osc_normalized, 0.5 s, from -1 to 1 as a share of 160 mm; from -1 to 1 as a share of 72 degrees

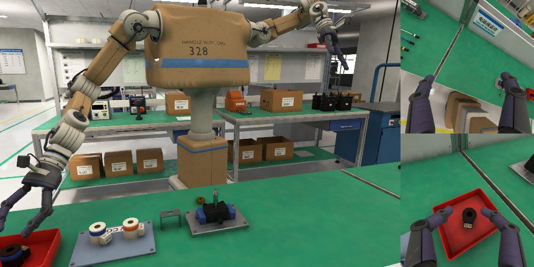R 358 -654 91, 56 -52 -64, -68 -74 0, 53, tips 0 -35 146, 0 34 146. L 369 370 456, 60 -21 -77, 16 -91 37, 126, tips 0 75 146, 0 -74 147. Base. Camera 955 -515 419, -85 46 -25, 47 88 0

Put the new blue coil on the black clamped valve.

[0.023, 0.635, -0.016, -0.001, 0.000, -0.352, 0.21, 0.000, -0.005, 0.008, 0.000, 0.022, 0.007, 0.002, 0.004, -0.002, 0.000, 0.000, 0.000, -1.00, 0.000, 0.000, 0.000, 0.000, 0.000, 0.000, 0.000, 0.000, 0.000]
